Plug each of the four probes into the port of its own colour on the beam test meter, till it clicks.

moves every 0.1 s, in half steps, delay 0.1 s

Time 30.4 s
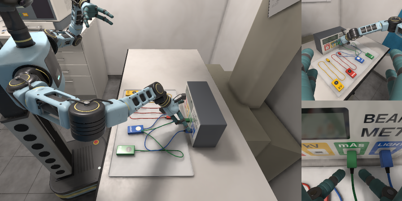C543 R538643379569573500500500400111t519408615i519592615m481519631r481481631e453582322 L431559467562529427427490433112t519566631i519434631m481434631r481566631e358605531

R477466506
R456454522
R438454540499498498500
R427472557
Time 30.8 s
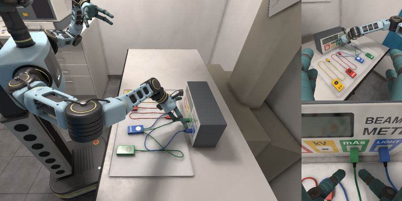C543 R533638381569572500500500400111t519408615i519592615m481519631r481482631e453580320 L431559467562529427427490433112t519566631i519434631m481434631r481566631e358605531

R425498566499498498500e513494523
R437528559e516502529
R456550543e516510529
R475552523
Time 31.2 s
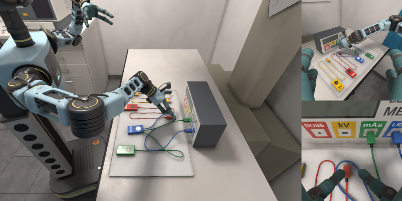C543 R522639391570572501501500400111t519408615i519592615m481519631r481482631e454579322 L431559467562529427427490433112t519566631i519434631m481434631r481566631e358605531

R486544510502498499500
R494526502
hold
R498502499500500500500
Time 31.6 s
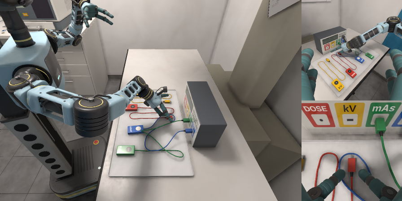C543 R519646394570571502502500400111t519408615i519592615m481519631r481482631e455582325 L431559467562529427427490433112t519566631i519434631m481434631r481566631e358605530

hold
hold
hold
R499514498
R499530498
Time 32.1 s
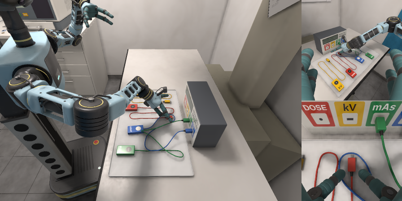C543 R519646394570572501502500400111t519408615i519592615m481519631r481482631e455582325 L431559467562529427427490433112t519566631i519434631m481434631r481566631e358605530

R499544498
R500548500
R498538501
R498526499
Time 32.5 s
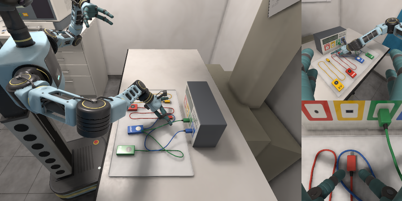C543 R520652394570572501502500400111t519408615i519592615m481519631r481482631e456585326 L431559467562529427427490433112t519566631i519434631m481434631r481566631e358605531

R498512499
hold
hold
hold
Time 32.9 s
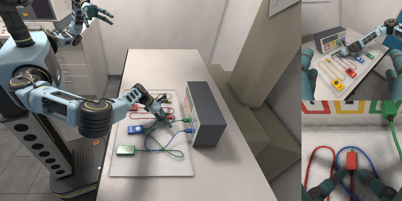C543 R520656394570572501502500400111t519408615i519592615m481519631r481482631e456586327 L431559467562529427427490433112t519566631i519434631m481434631r481566631e358605531

Rm500488499r500512499
hold
hold
hold
Rm500496499r500504499
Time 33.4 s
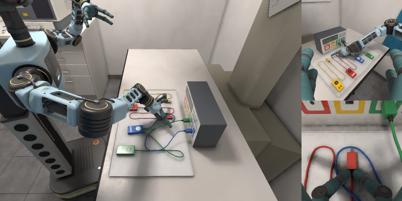C543 R520656394570572501502500400111t519408615i519592615m481509631r481491631e456586327 L431559467562529427427490433112t519566631i519434631m481434631r481566631e358605530

Rm500494498r500506498
Rm500492497r500508497
Rm500491496r500510496
Rm500489495r500512495
Rm500487494r500513494
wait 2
R498484499
R498468501
R502444508
R508432521
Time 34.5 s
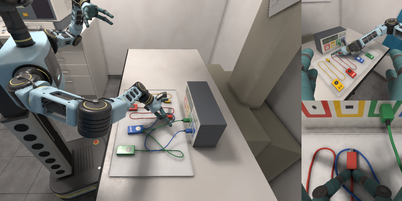C543 R520653394570572501502500400111t519408615i519592615m481508631r481492631e456585326 L431559467562529427427490433112t519566631i519434631m481434631r481566631e358605530

R521438548e515472541
R534460572
R544480579
R544492571500500500500
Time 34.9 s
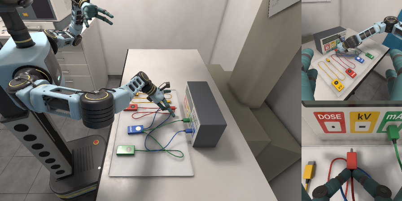C543 R524644402570572501502500400111t519408615i519592615m481508631r481492631e458581332 L431559467562529428427490433112t519566631i519434631m481434631r481566631e359605531

R538500548
R530500525
R517500510
hold
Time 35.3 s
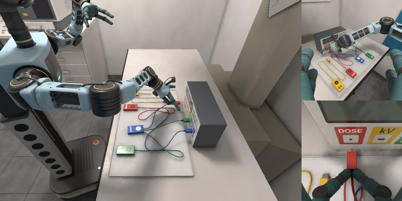C543 R531643411569572501502500400111t519408615i519592615m481508631r481492631e461582343 L431559467562529427427490433112t519566631i519434631m481434631r481566631e359605531

R502500499500500500500
hold
hold
R498498499
R501498498
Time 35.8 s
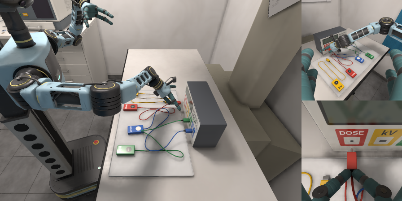C543 R532644411569572501502500400111t519408615i519592615m481508631r481492631e461582344 L431559467562529427427490433112t519566631i519434631m481434631r481566631e359605531

R506498498502502499500
R512498499
R514498498
R514498498500500500500
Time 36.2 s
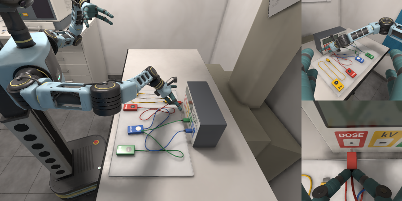C543 R533643411569572501501500400111t519408615i519592615m481508631r481492631e461582344 L431559467562529427427490433112t519566631i519434631m481434631r481566631e359605531

R512498499
R512498499
R512498499
R514498498
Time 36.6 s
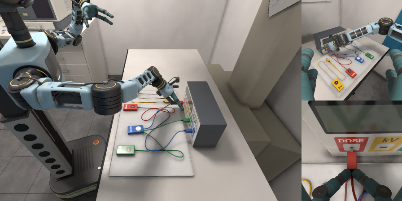C543 R536643411569572501501500400111t519408615i519592615m481508631r481492631e461583346 L431559467562529427427490433112t519566631i519434631m481434631r481566631e359605531

R512500499
R514500498
R516500498m500497499r500503499
R520502499m500495498r500505498
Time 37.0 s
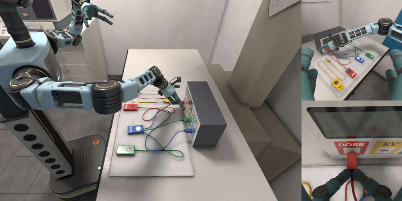C543 R537643411569572501501500400111t519408615i519592615m481508631r481492631e461583347 L431559467562529427427490433112t519566631i519434631m481434631r481566631e359605531

R522502498m500493497r500506497
R518504497m500491496r500508496
Rm500489495r500509495
R512500497m500487494r500511495
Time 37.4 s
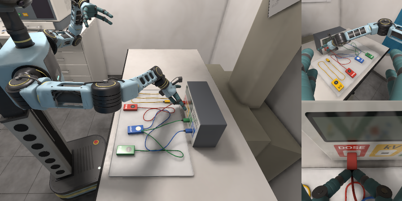C543 R538644411569573501501500400111t519408615i519592615m481509631r481492630e462584348 L430559467562529427427490433112t519566631i519434631m481434631r481566631e359605531

R505500496
R499498496
R493498498
R491498498
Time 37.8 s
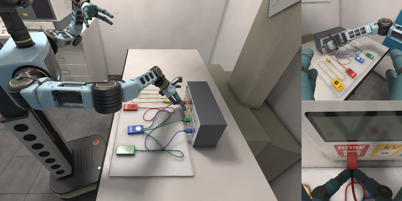C543 R538644411569573501501500400111t519408615i519592615m481509630r481492630e462584348 L431559467562529427427490433112t519566631i519434631m481434631r481566631e359605531

R491498498
Rm500496499r500504499
Rm500494499r500506499
Rm500492498r500508498
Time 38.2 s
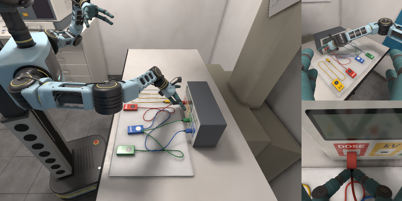C543 R538643411569572501501500400111t519408615i519592615m481508631r481491631e462583347 L431559467562529427427490433112t519566631i519434631m481434631r481566631e359605531

Rm500490497r500510497
Rm500503499r500496499
Rm500510498r500490498
hold
Rm500512499r500489499
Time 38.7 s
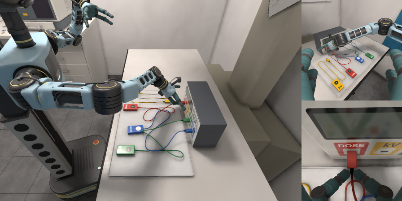C543 R537643411569572501501500400111t519408615i519592615m481512630r481487630e461583347 L431559467562529427427490433112t519566631i519434631m481434631r481566631e359605531

Rm500505501r500495501
Rm500501501r500499501
hold
hold
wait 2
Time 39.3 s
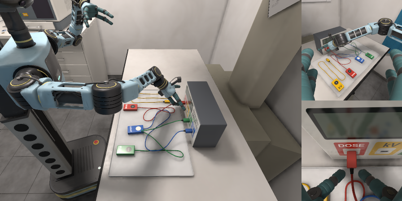C543 R537643411569572501501500400111t519408615i519592615m481518631r481482631e461583347 L431559467562529427427490433112t519566631i519434631m481434631r481566631e359605531

hold
hold
R499498496
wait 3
R488482501
R477466506
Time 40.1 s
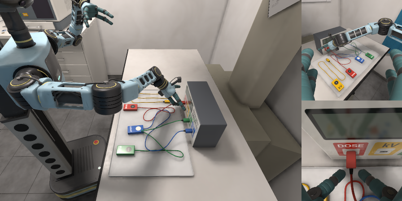C543 R537643411569572501501500400111t519408615i519592615m481518631r481482631e461583346 L431559467562529427427490433112t519566631i519434631m481434631r481566631e359605531

R456452520
R438454538
R427474557
R425498568e504492545
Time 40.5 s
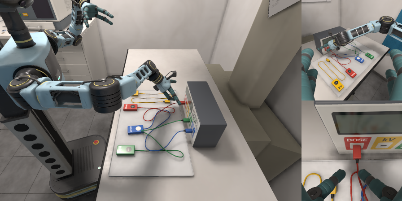C543 R530636415570572501501500400111t519408615i519592615m481518631r481482631e461580345 L431559467562529427427490433112t519566631i519434631m481434631r481566631e359605531

R439528558
R457548541
R477552521
R488544508500498500500
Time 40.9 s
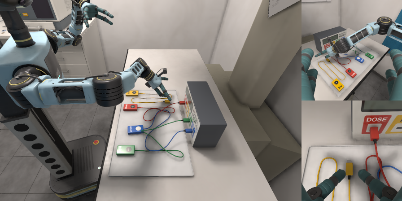C543 R520641425570572501501500400111t519408615i519592615m481518631r481482631e462580352 L431559467562529427427490433112t519566631i519434631m481434631r481566631e358605531

R494526502
hold
hold
hold
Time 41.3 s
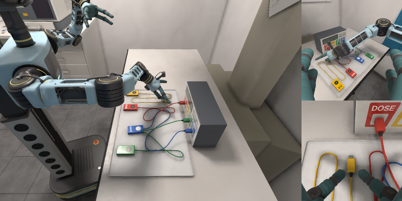C543 R519646425570572501502500400111t519408615i519592615m481518631r481482631e462583354 L431559467562529427427490433112t519566631i519434631m481434631r481566631e358605531

R499516498
R498532499500502500500
R498546499
R498548499
R498538499
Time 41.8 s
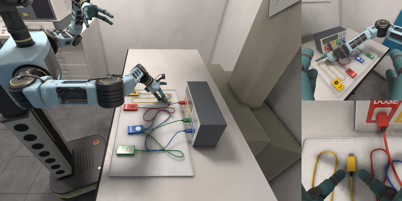C543 R519650426569572501501500400111t519408615i519592615m481518631r481482631e462585355 L431559467562529427427490433112t519566631i519434631m481434631r481566631e358605531

R498524499
hold
hold
R499500498
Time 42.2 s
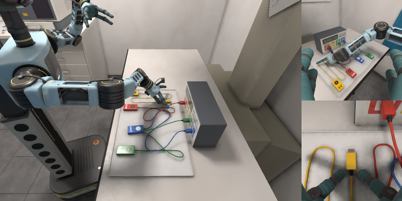C543 R519655426569572500501500400111t519408615i519592615m481518631r481482631e462588356 L431559467562529427427490433112t519566631i519434631m481434631r481566631e358605531

hold
hold
hold
Rm500488499r500512499
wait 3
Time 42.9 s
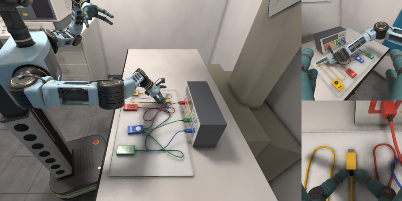C543 R519656426569572501501500400111t519408615i519592615m481511630r481489630e462588356 L431559467562529427427490433112t519566631i519434631m481434631r481566631e358605531

Rm500497500r500503500
Rm500495499r500505499
Rm500493499r500507499
Rm500491498r500509498
Rm500489496r500511496
Rm500488494r500513494
Rm500487492r500514492
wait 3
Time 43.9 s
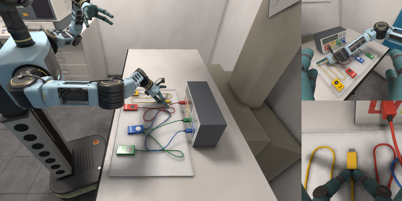C543 R519656426569572501501500400111t519408615i519592615m481509631r481492631e462588356 L431559467562529427427490433112t519566631i519434631m481434631r481566631e358605531

R499486496
R499468496
R499440498
R498420494
R505412474
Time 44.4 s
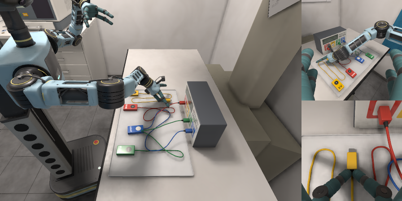C543 R519651425569572501501500400111t519408615i519592615m481509631r481492631e462586355 L431559467562529427427490433112t519566631i519434631m481434631r481566631e358605531

R515416448
R523440419e491464428
R530468398
R535490387
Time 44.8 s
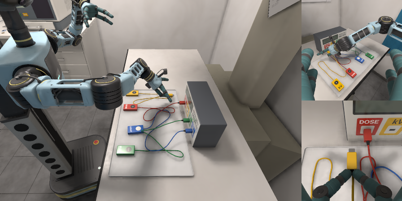C543 R521637418569572501501500400111t519408615i519592615m481509631r481492631e461579347 L431559467562529427427490433112t519566631i519434631m481434631r481566631e358605531

R538504388501502502500
R535520408
R533534431
R526538458
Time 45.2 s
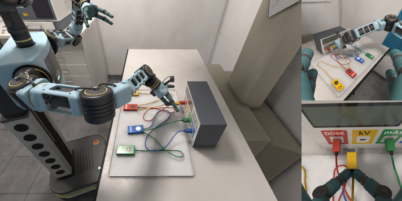C543 R528637400569572501501501400111t519408615i519592615m481509631r481492631e458579332 L431559467562529427427490433112t519566631i519434631m481434631r481566631e358605531

R517532479
R509518494
R501508498
hold
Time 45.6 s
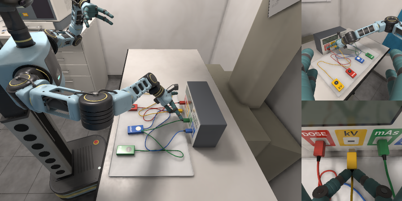C543 R532643395569573500500500400111t519408615i519592615m481509631r481492631e457581330 L431559467562529427427490433112t519566631i519434631m481434631r481566631e358605531

hold
hold
R506498500
R513498501500498500500
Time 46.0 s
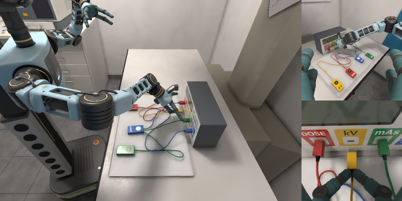C543 R532643395569572500500500400111t519408615i519592615m481509631r481492631e457582330 L431559467562529427427490433112t519566631i519434631m481434631r481566631e358605531

R516498500
R516498500
R514498498
R512498499
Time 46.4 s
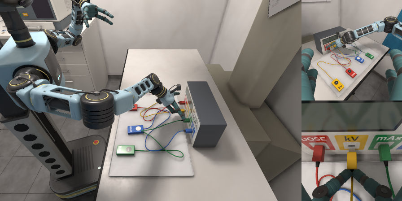C543 R535643395569573501501500400111t519408615i519592615m481509631r481492631e458582331 L431559467562529427427490433112t519566631i519434631m481434631r481566631e358605531

R510498499
R510498499
R512500499
R514500498
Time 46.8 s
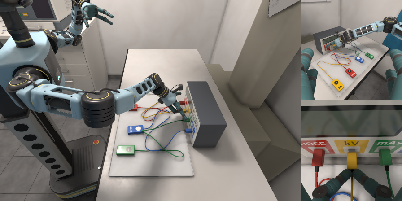C543 R537643395569573501501500400111t519408615i519592615m481509631r481492631e458582333 L431559467562529427427490433112t519566631i519434631m481434631r481566631e358605531

R516502498m500497499r500502499
R518502499m500494498r500504498
R522504498m500492498r500505498
R522504498m500490497r500507497
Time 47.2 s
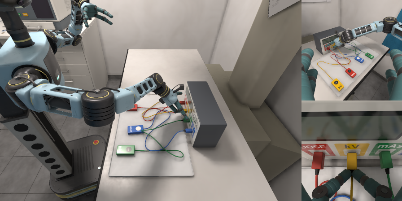C543 R538643395568573501501500400111t519408615i519592615m481509630r481492631e459582334 L430559467562529427427490433112t519566631i519434631m481434631r481566631e358605531

R518502497m500488496r500509496
R516502498m500486496r500511496
R510500497
R503500497
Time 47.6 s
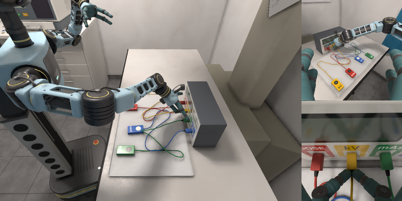C543 R539643395568573501501500400111t519408615i519592615m481508631r481491631e459583335 L430559467562529427427490433112t519566631i519434631m481434631r481566631e359605531

R498500499
R494500500
R494500500
Rm500498497r500503498
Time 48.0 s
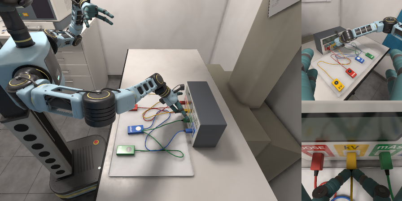C543 R538643395569573501501500400111t519408615i519592615m481508632r481491631e459582334 L431559467562529427427490433112t519566631i519434631m481434631r481566631e359605531

R496498499m500498496r500505497
Rm500500497r500507496
Rm500498496r500509495
Rm500494495r500510495
